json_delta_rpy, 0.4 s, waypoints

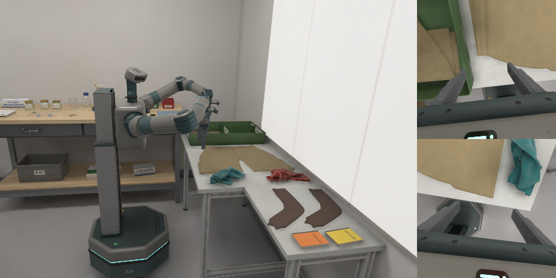R 461 -263 972, 0 0 -100, 0 -100 0, 128. L 571 148 942, 0 0 -100, 0 -100 0, 101. Base. Camera 146 -1868 1536, 21 93 -31, 98 -20 4

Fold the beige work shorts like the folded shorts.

{"right": {"position": {"x": 0.0, "y": 0.0, "z": -70.0}, "rotation": {"roll": 0.2, "pitch": -0.2, "yaw": 0.0}, "grip": 0.70}, "left": {"position": {"x": 19.6, "y": -4.1, "z": -60.0}, "rotation": {"roll": 0.2, "pitch": 0.1, "yaw": 0.3}, "grip": 0.38}, "base": {"forward": -0.2, "left": -0.3, "turn_left": 0.0}}
